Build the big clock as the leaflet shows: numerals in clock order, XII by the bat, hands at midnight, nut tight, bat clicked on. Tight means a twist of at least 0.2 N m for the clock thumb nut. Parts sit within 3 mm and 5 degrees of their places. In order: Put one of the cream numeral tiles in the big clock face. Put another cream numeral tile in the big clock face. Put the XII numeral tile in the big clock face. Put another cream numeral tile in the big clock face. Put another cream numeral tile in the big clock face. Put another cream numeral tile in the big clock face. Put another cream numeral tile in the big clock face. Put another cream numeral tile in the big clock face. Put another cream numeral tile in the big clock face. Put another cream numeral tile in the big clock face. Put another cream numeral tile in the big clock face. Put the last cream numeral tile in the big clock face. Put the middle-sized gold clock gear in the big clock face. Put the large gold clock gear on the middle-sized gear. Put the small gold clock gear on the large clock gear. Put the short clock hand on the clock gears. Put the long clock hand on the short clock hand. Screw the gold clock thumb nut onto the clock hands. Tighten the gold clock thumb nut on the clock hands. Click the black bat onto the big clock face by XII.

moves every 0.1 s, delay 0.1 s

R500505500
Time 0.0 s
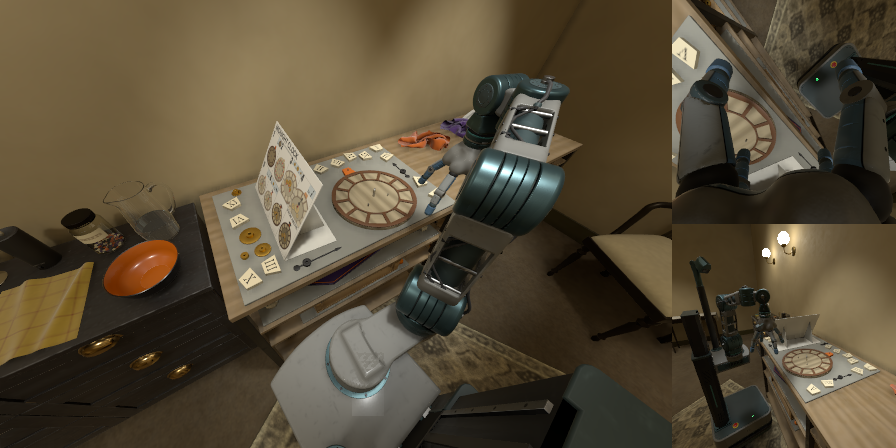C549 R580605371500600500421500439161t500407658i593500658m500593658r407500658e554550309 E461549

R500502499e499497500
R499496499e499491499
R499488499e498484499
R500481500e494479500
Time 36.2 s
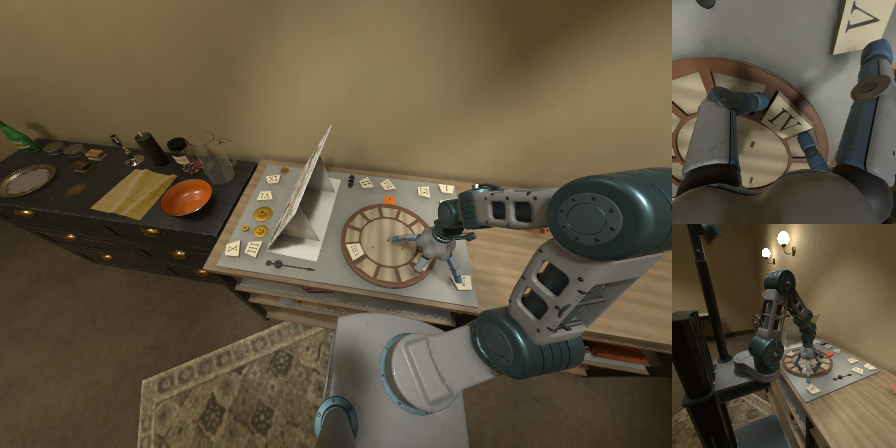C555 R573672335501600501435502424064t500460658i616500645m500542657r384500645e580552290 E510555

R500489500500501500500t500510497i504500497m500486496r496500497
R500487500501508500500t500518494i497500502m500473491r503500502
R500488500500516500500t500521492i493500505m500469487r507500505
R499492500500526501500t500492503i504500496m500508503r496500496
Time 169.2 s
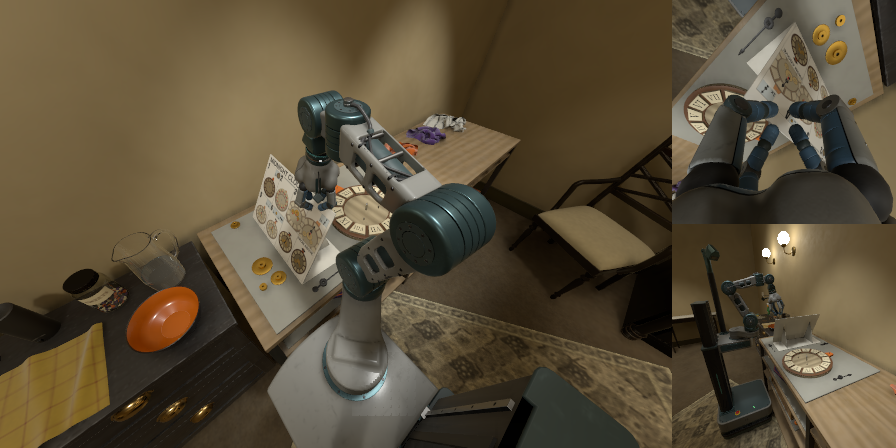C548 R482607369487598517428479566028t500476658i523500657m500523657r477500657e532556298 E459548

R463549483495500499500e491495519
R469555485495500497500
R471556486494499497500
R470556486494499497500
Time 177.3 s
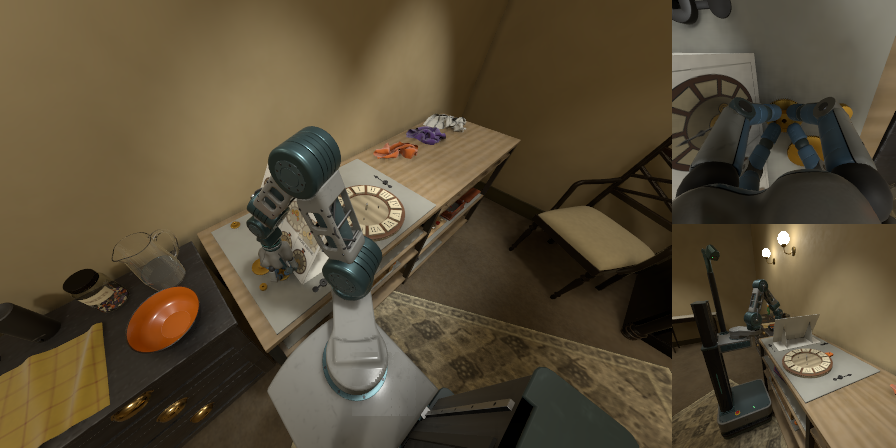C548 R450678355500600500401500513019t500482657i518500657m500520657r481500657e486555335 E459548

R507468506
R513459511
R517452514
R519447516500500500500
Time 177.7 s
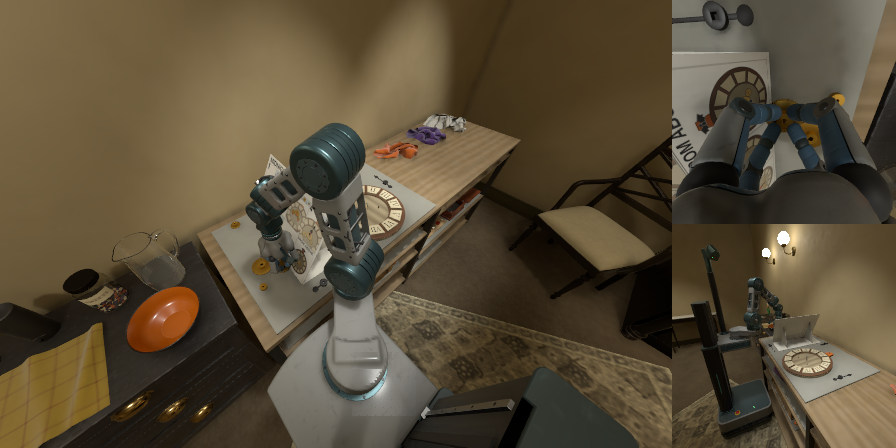C548 R453664358500600500401500513019t500482657i518500657m500520657r481500657e498551330 E459548

R520445517500499501500
R522445517501500501500
R523445518502500502500e533500484
R523446518503500503500
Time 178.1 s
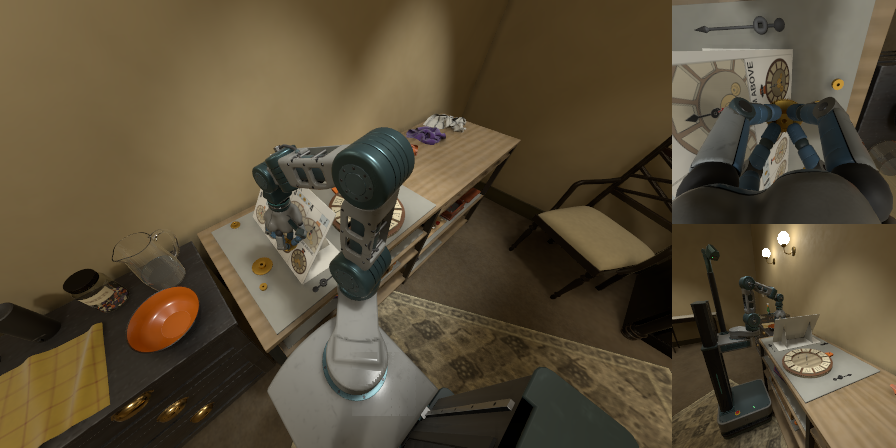C548 R462642365498600501401498513019t500482657i518500657m500520657r481500657e514550322 E459548

R524447519504500503500
R524447519505500503500
R525448520506500502500
R531456525506500501500
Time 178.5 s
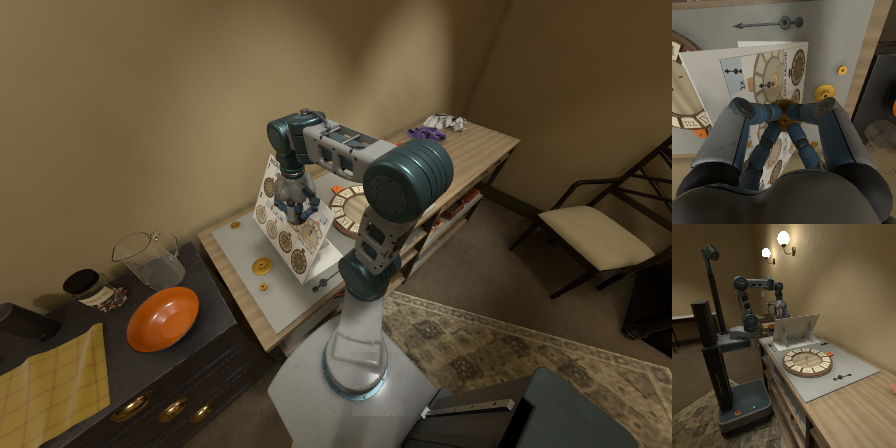C548 R471619372493600507401493513019t500482657i518500657m500520657r481500657e525550315 E459548

R538468531505500500500
R544485537503500499500
R547500539502501498500
R543522535500501497500
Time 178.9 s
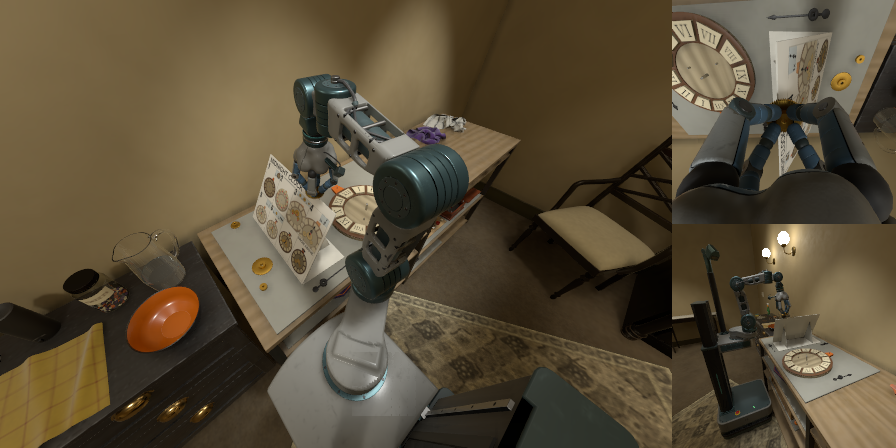C548 R487604385492599513401491512019t500482657i518500657m500520657r481500657e527550314 E459548

R535539530498500497500
R530550526496500497500
R528553525496500497500
R528553523495500497500
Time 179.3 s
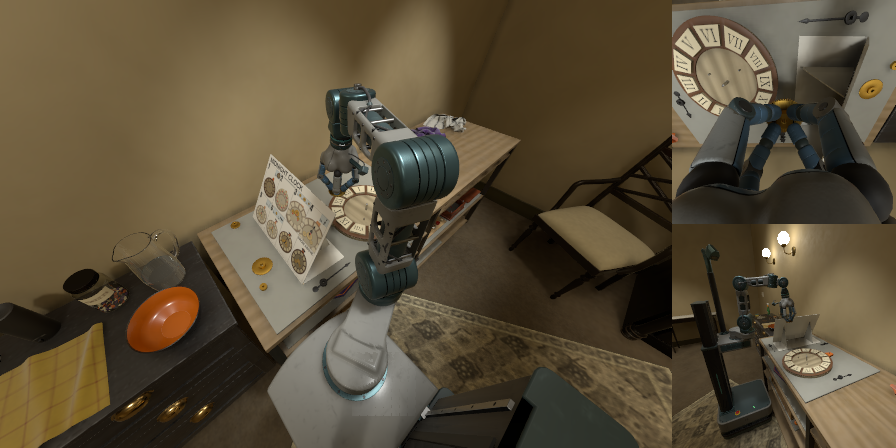C548 R503618397496599510401495513019t500482657i518500657m500520657r481500657e526550322 E459548

R528552523495500497500
R528552524496500498500
R528552524497501499500
R528552523e509517536
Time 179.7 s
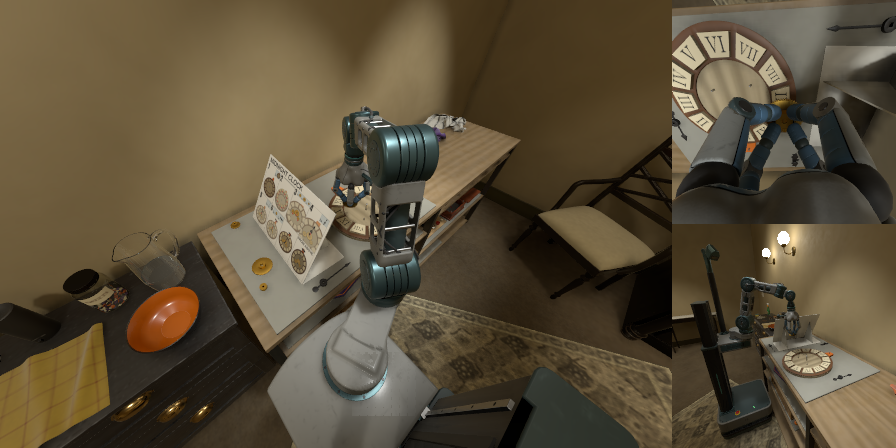C548 R514639407499600502401499512019t500482657i518500657m500520657r481500657e526553338 E459548

R527551523500500499500
R525547521
R521540518
R515532512
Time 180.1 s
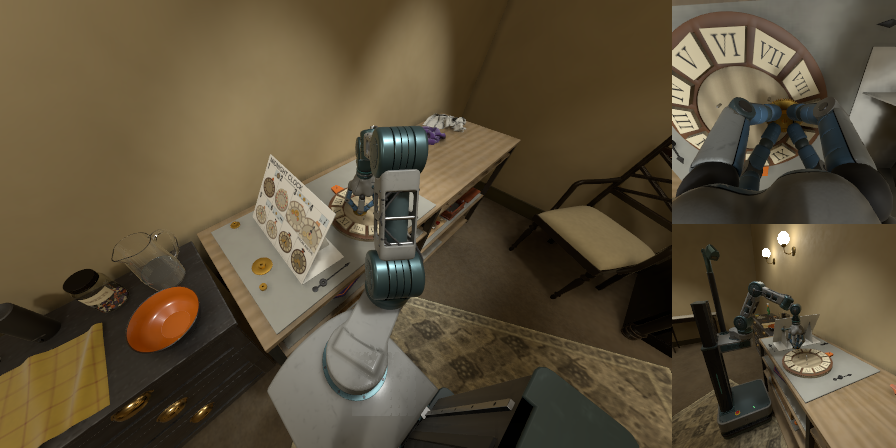C548 R525657415500600499401500513019t500482657i518500657m500520657r481500657e529561353 E459548

R509524507
R503514504
hold
R499501500500500500500
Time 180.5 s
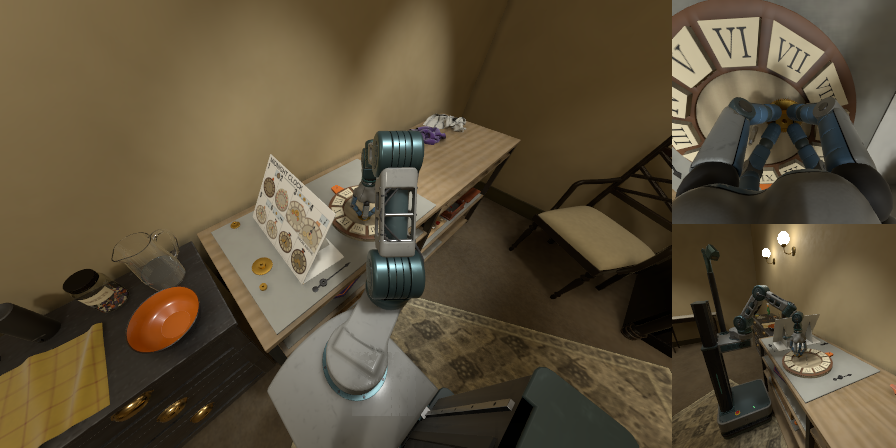C548 R531669420500600500401500513019t500482657i518500657m500520657r481500657e531566359 E459548

hold
hold
R500502499
R500503499
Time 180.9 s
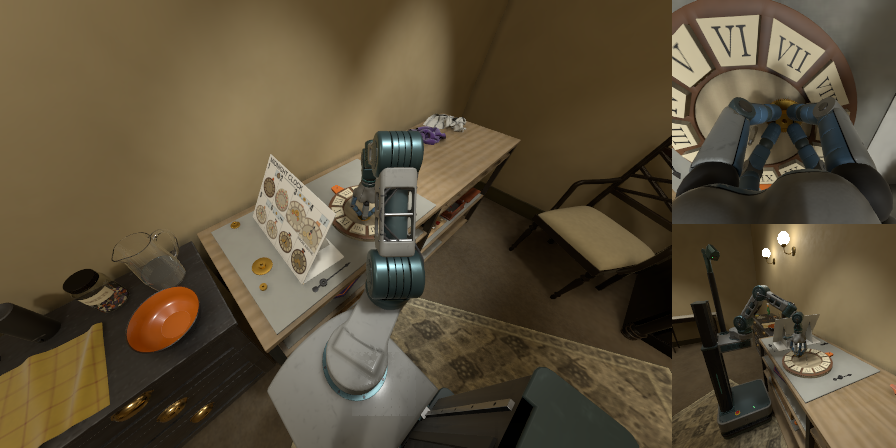C548 R530669420500600500401500513019t500482657i518500657m500520657r481500657e531566359 E459548

R500505499
R500508499
R500510500
R500511500
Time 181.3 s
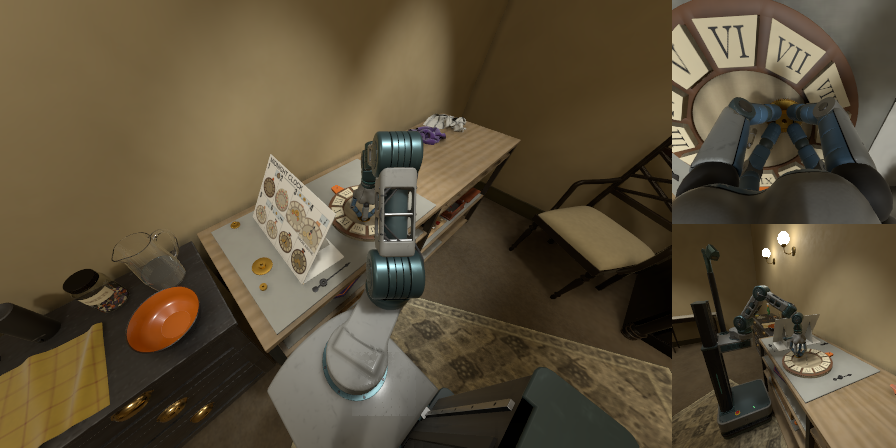C548 R530671419500600500401500513019t500482657i518500657m500520657r481500657e531566360 E459548

R499510500
R499507500
hold
R500502500
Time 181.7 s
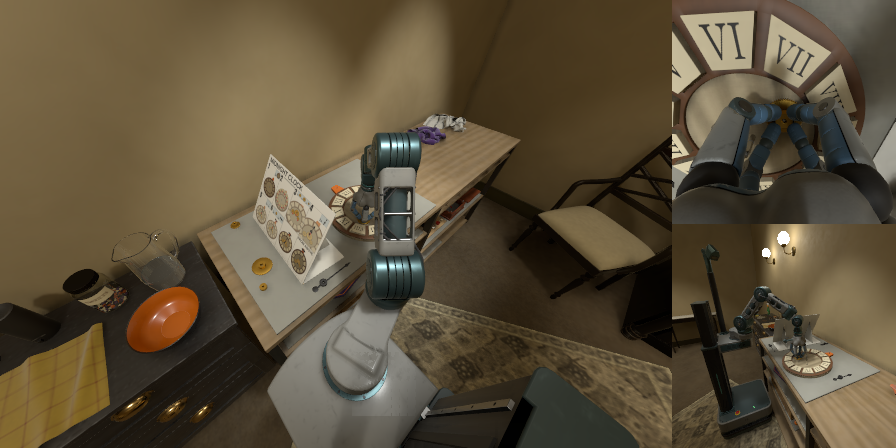C548 R531675419500600500401500513019t500482657i518500657m500520657r481500657e531568362 E459548

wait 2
Rt500503499i495500498m500494498r506500498
Rt500499500i501500500m500499500r501500500
Rt500498500i502500500m500502500r498500500
Rt500497500i503500500m500504500r496500500
hold
Rt500498500i502500500
Ri502500500
R500502500m500501500
R500498500t500495500i505500500m500504500r496500500
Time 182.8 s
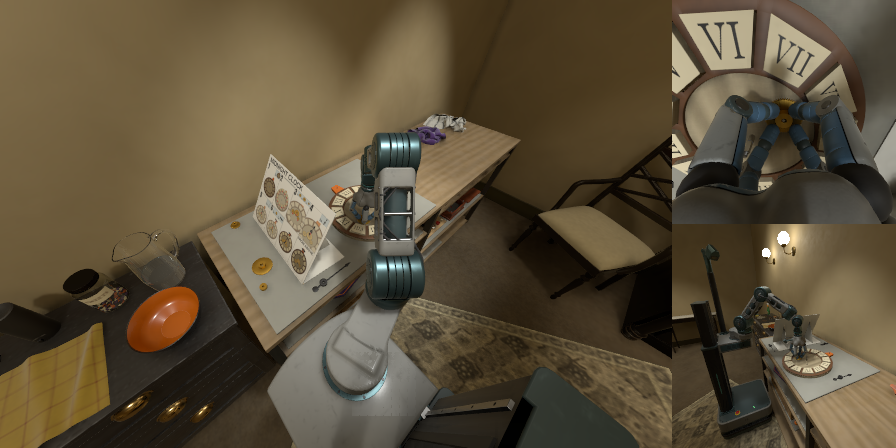C548 R531675419500600500401500513026t500479657i522500657m500523657r477500657e531568362 E459548

R500492500t500494500i504500500m500505500r495500500
R497483498t500496500m500502500r497500500
R491475495t500499501i501500501
R483466491r501500501
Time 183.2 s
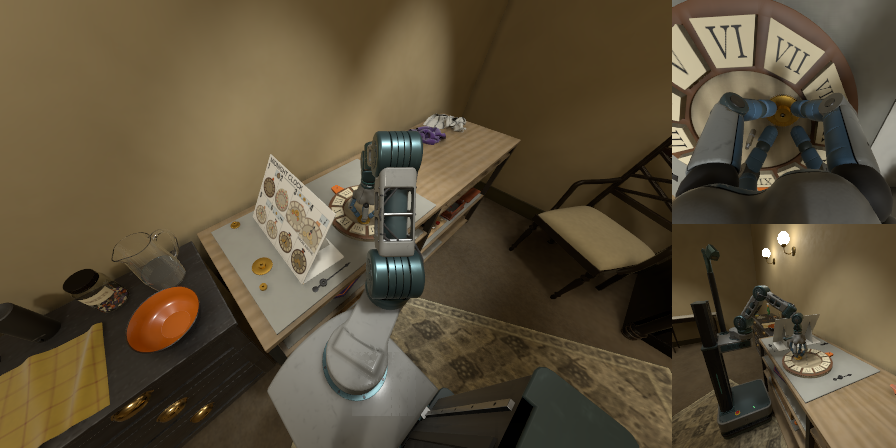C548 R530670419500600500401500513035t500473657i526500657m500527657r473500657e531566360 E459548

R475459486
R470455483t500501500
R468452482500501500500
R468451482
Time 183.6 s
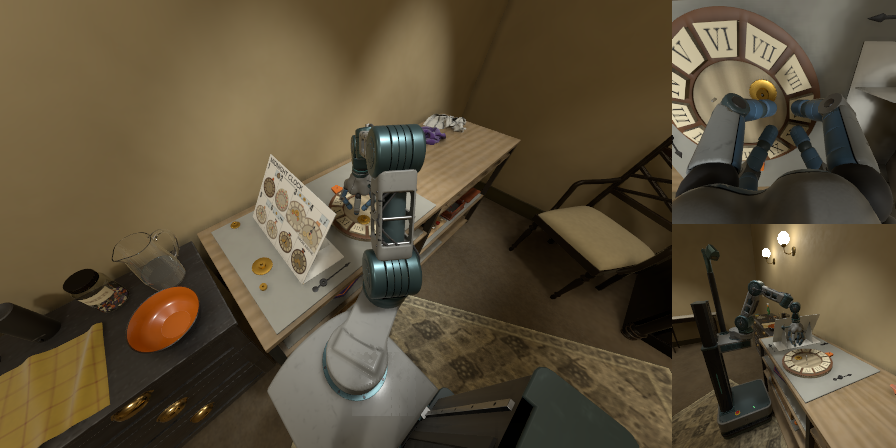C548 R519652413500600501401500513034t500474658i526500658m500526657r474500658e527558350 E459548

R468451481501500501500
R467451481502500501500e497489469
R468451481503500501500
R468449482504500502500
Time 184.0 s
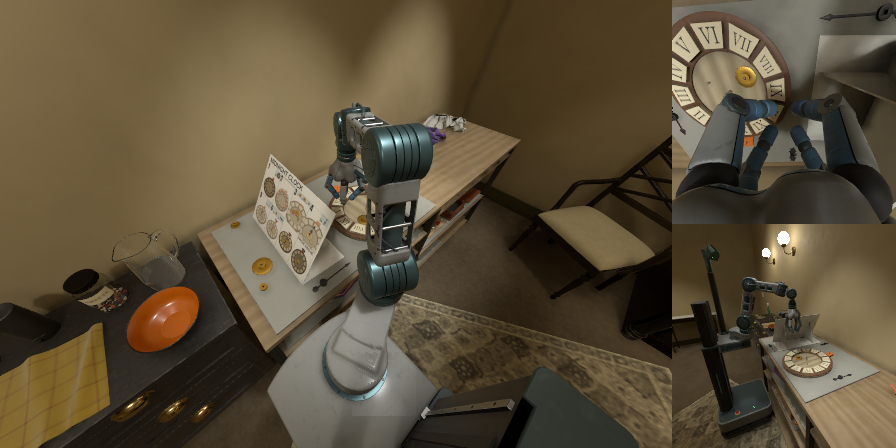C548 R506631406499600504401499514033t500474658i526500658m500526657r474500658e524552336 E459548

R468448483505500503500
R465452480504500504500
R460459477503501504500
R454474474502501503500
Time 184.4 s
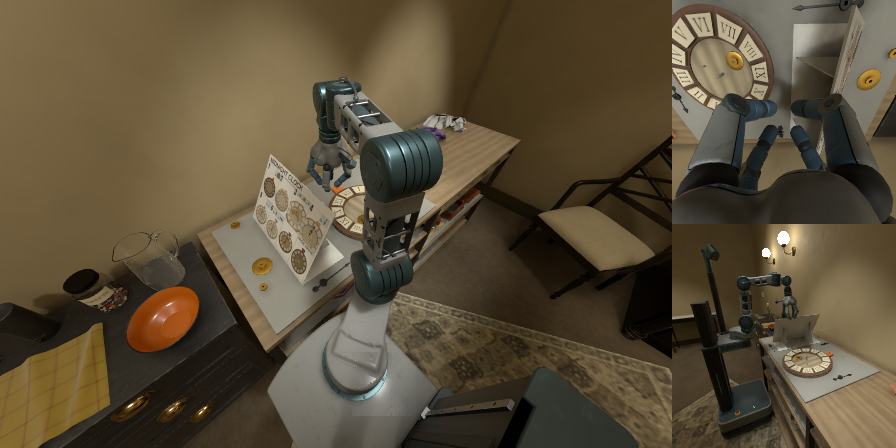C548 R492610398495599511401494514033t500474658i526500658m500526657r474500658e522550325 E459548

R447492470500500503500
R447513471497500502500
R455532475496500500500
R461546479495500498500
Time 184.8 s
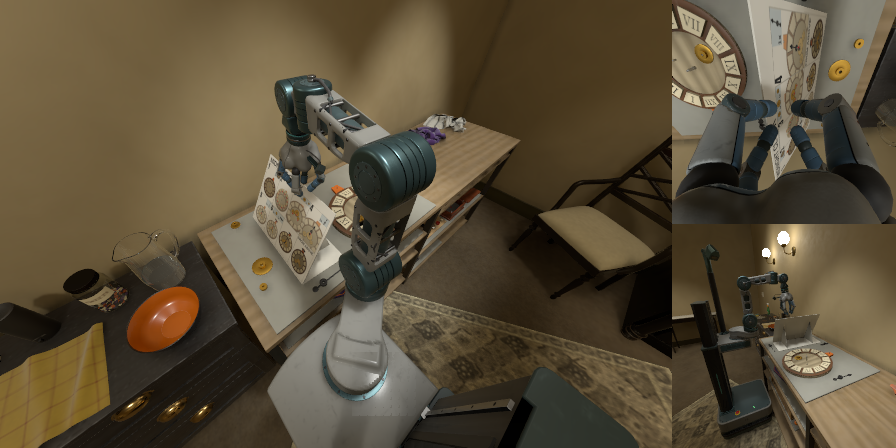C548 R471609387492599511402491515033t500474658i526500658m500526657r474500658e519550321 E459548

R464551481495500498500
R465551482495500498500
R466551482495500497500e474503518
R466550481496500497500
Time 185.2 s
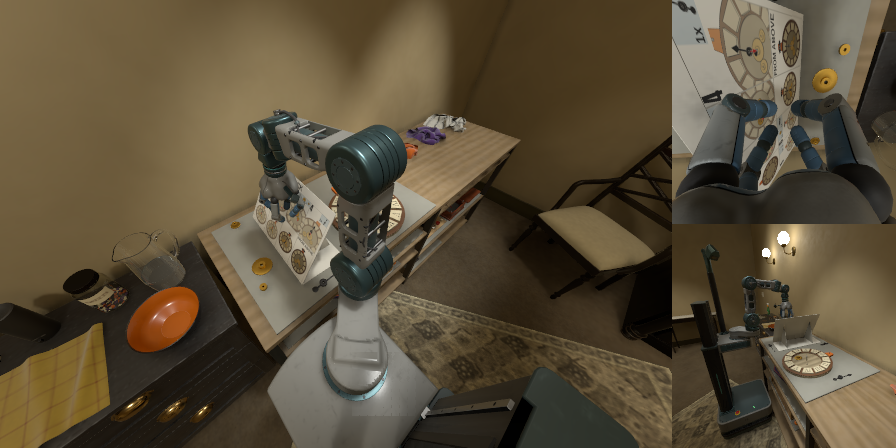C548 R458627380496600505401495516033t500474658i526500658m500526657r474500658e510550326 E459548

R466550481497501498500
R465550481
R465550481499500500500
R468547482500500500500
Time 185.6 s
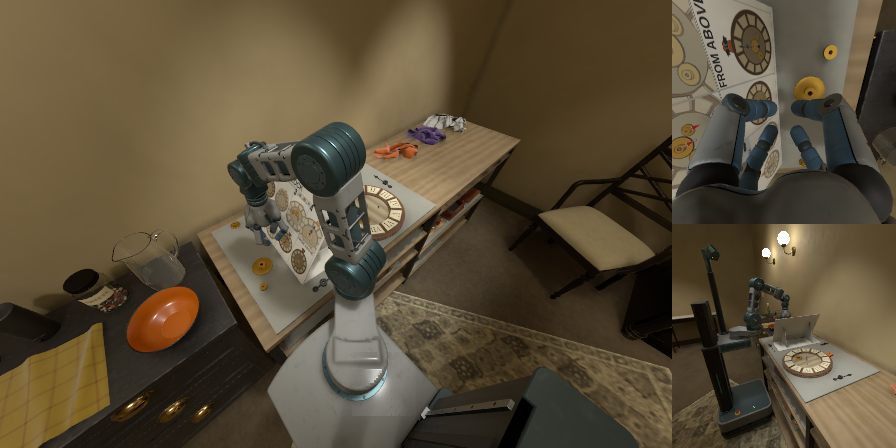C548 R442650371500600500401500517033t500474658i526500658m500526657r474500658e496552333 E459548

R472542484
R478534488
R486527492
R493518497
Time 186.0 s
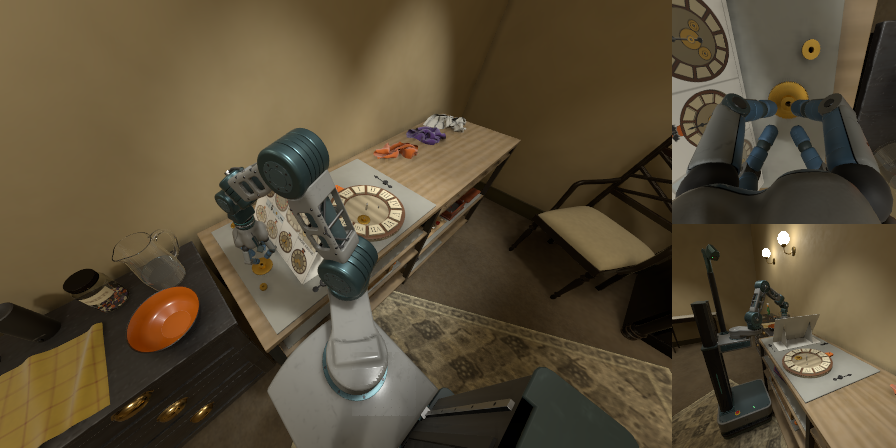C548 R431666365501600500401501517033t500474658i526500658m500526657r474500658e481556337 E459548

R497509499
hold
hold
R501514500500497500500
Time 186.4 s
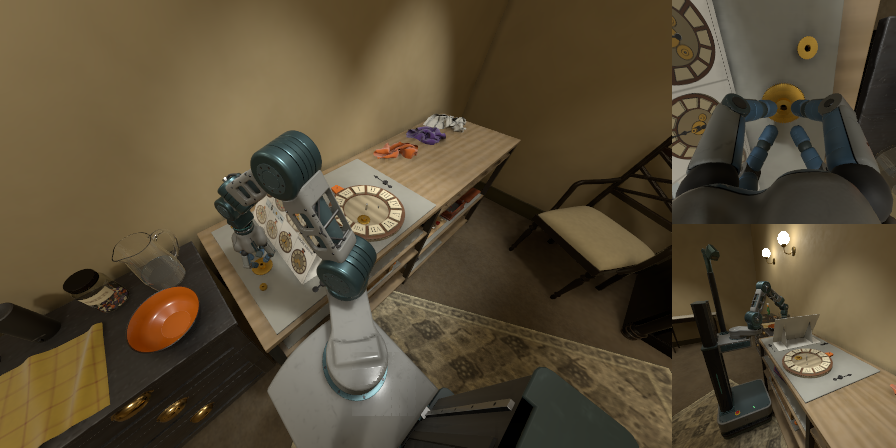C548 R430669364500600500401500517033t500474658i526500658m500526657r474500658e477558338 E459548

R502527499500494500500
R501528499
R501519499t500505500i494500500m500495501r506500500
R500509500m500490501
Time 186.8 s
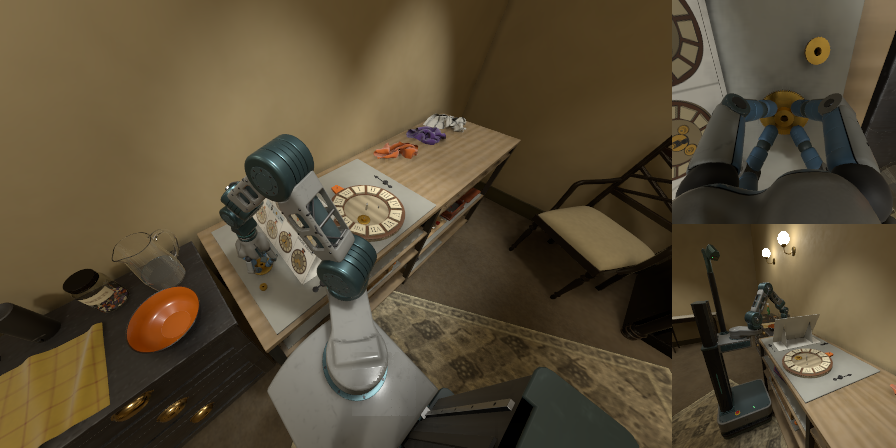C548 R430678364500600500401500512033t500474658i526500658m500526657r475500658e474561340 E459548

Rt500505500i494500500m500494501r506500500
R500504500t500506500i494500500m500500499r500500499
Rt500504499i496500498m500496498r505500498
Rt500506496i492500495m500490495r510500495
Rt500508495i487500493m500484493r515500493
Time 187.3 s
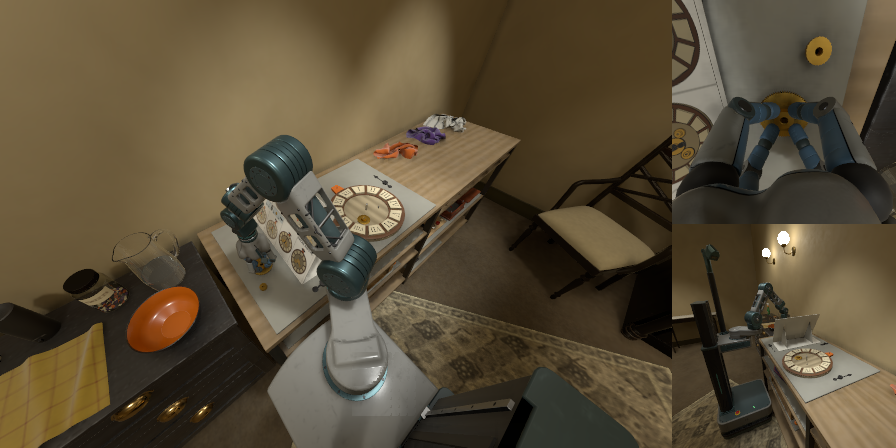C548 R430678364500600500401500512025t500479658i521500658m500523658r477500658e473561340 E459548

hold
Rm500487494r513500494
Rt500507497
R500502500
hold
R500500500
R500494500
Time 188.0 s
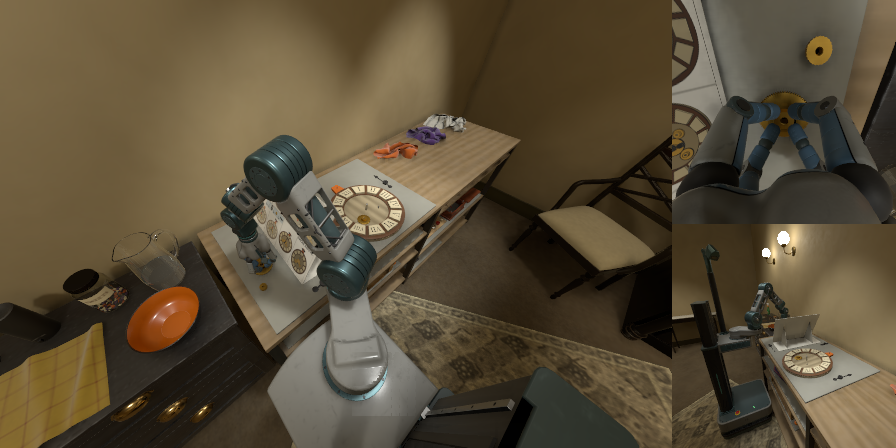C548 R430678364500600500401500512023t500480657i520500657m500521657r479500657e473561340 E459548

R501487500
R505478503
R511470507
R518461513
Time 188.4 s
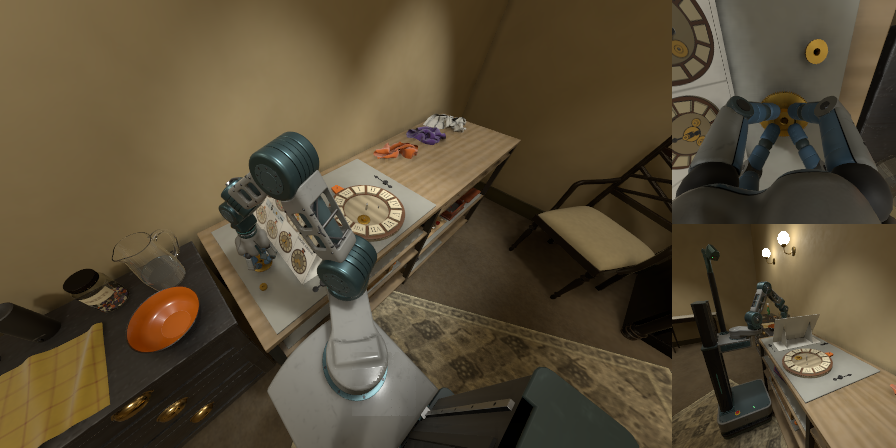C548 R431671365500600500401500512023t500480657i520500657m500521657r479500657e476559339 E459548

R523455517
R526451519500500500500
R527450519
R528449519501500501500
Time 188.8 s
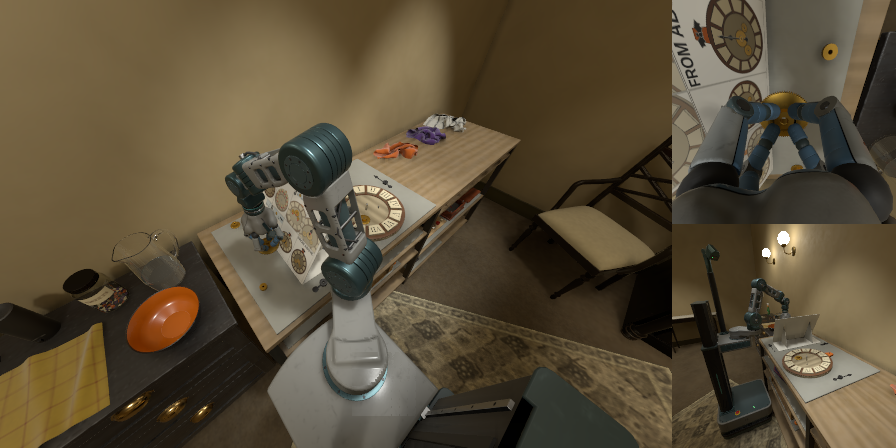C548 R441652371499600500401499512023t500480657i520500657m500521657r479500657e491553335 E459548

R528449519502500502500
R528449519503500502500e534496488
R528449519504500503500
R528449519504500503500
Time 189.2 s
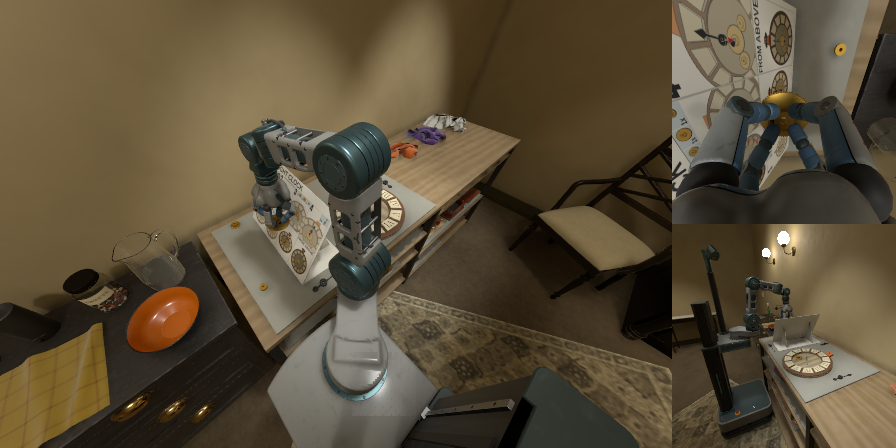C548 R453630379496600504401496512023t500480657i520500657m500521657r479500657e505551329 E459548

R528449519505500503500
R529452521505500502500
R534457523505500501500
R541472529504500500500
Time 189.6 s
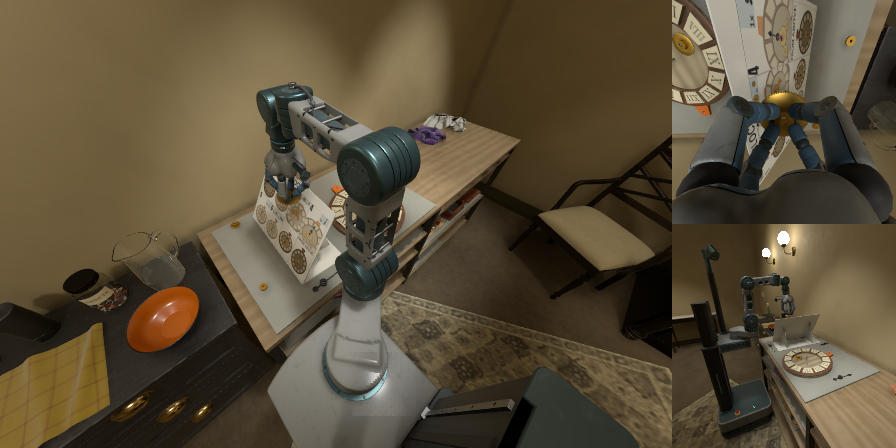C548 R463611386492599510401491511023t500480657i520500657m500521657r479500657e515550324 E459548

R547488533504500499500
R551503536502501498500
R549513535501501497500
R544527532499500497500
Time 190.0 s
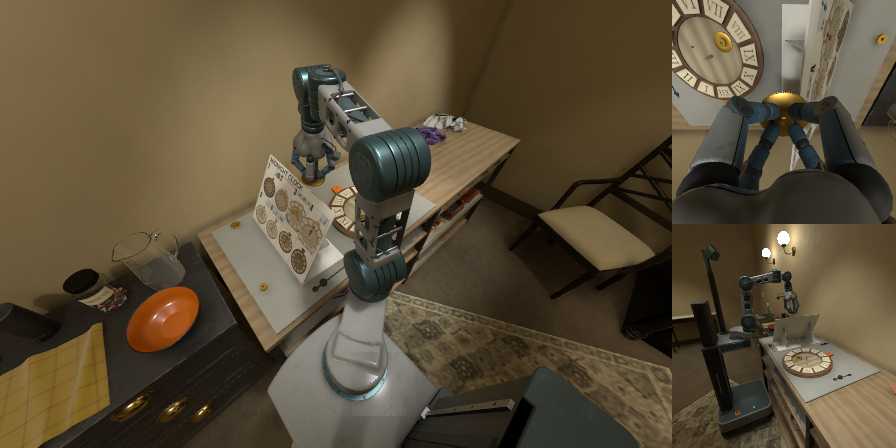C548 R482604399493599514401491511023t500480657i520500657m500521657r479500657e519550326 E459548

R539538528497500497500
R536545526496500497500
R535546526496500497500
R535545525495500497500
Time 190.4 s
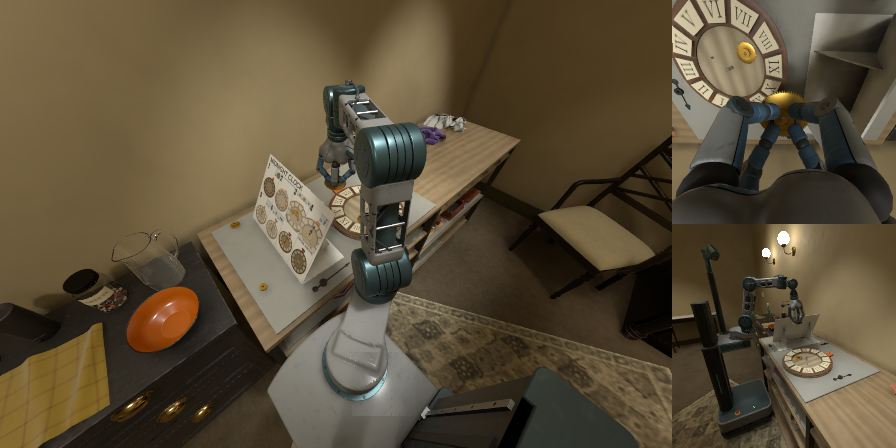C548 R499618411497599510401495511023t500480657i520500657m500521657r479500657e520552335 E459548

R535544525495501498500
R535545526496501499500
R535545526497500499500
R535545526498500499500
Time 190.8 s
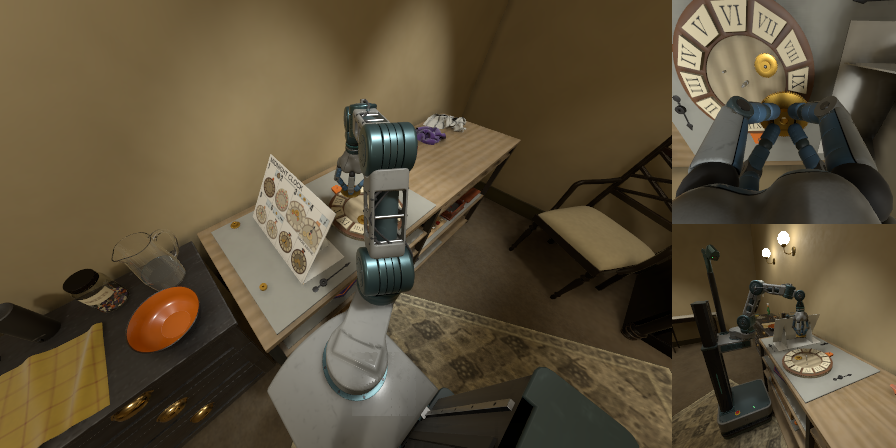C548 R516638423499600502401499512023t500480657i520500657m500521657r479500657e523557350 E459548

R534544525
R531540522
R527534519
R518528514
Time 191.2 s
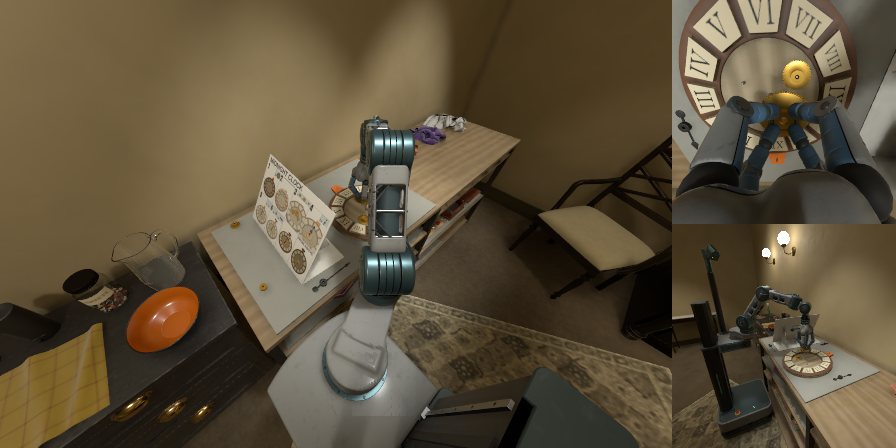C548 R530655432500600500401500512023t500480657i520500657m500521657r479500657e528567363 E459548

R510522509
R504512504
R501505501
R499501500500500500500i488501494m499487494r513501494e503501498
